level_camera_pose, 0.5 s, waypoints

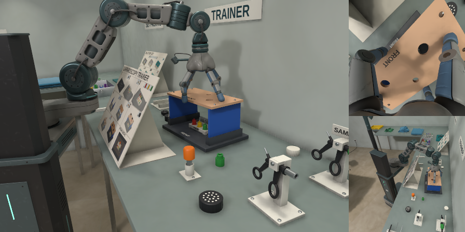R 92 232 970, 1 100 0, 86 -1 52, 133, tips 0 -74 158, 114 0 146, 0 78 158, -114 0 147. Base. Camera 390, -1 30 95, 100 5 0
R523558492501600500586499552133t500500500i500500500m500500500r500500500 B500500500

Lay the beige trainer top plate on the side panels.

R523559493501600500586499552118t500521500i495500504m500465500r505500503
